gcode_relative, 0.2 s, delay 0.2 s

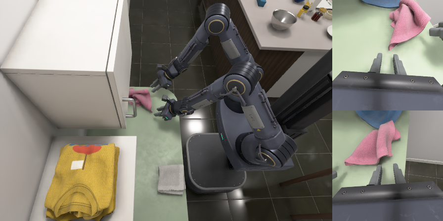R 536 -261 853, 64 14 -75, 21 -98 0, 28. L 511 -100 845, 60 -28 -75, -44 -90 -1, 27. Base. Camera 564 425 1735, -10 -51 -85, -100 4 9

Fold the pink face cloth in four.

T1 G91 G1 X10.4 Y1.7 Z-9.0 A0.2 B-0.3 C-0.1 S27.6
T2 G91 G1 X8.0 Y-4.7 Z-7.7 A-0.2 B-0.2 C-0.1 S27.5
